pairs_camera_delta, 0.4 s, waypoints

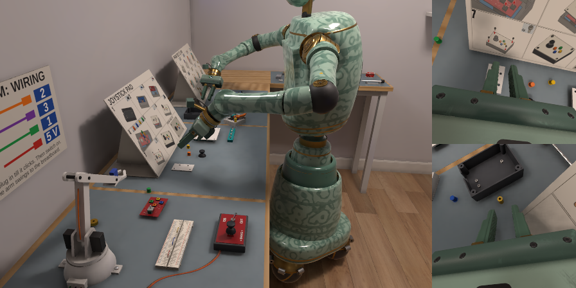R -50 -238 1719, -29 92 -26, -91 -18 37, 28. L -114 -4 1137, -70 60 40, 15 -42 89, 18. Base. Camera 1372, -1 -90 -43

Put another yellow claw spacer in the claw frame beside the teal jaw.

R: position x=-11 y=+27 z=-31 | L: position x=+0 y=+0 z=+0 rotation rx=-0.2 ry=+0.0 rz=+0.0 | base forward=+0 left=+0 turn_left=+0.0
